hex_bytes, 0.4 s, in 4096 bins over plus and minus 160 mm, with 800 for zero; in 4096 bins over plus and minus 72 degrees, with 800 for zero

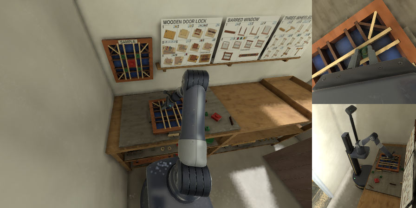R 62 705 598, -54 84 7, 13 0 99, 23. Base. Head -8 48. Camera 769, 0 74 67, 100 0 0

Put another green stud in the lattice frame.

82780572D8017F2801BDA800800800800800
